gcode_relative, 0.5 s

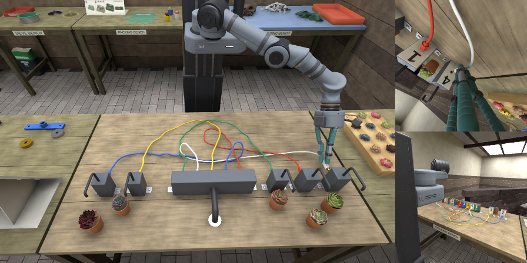R 617 462 53, 60 0 -80, -80 -1 -60, 13. Base. Camera 1082 -66 719, -69 2 -72, 3 100 0

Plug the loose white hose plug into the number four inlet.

G91 G1 X3.2 Y-0.2 Z-0.6 A0.4 B0.3 C-0.4 S0.3
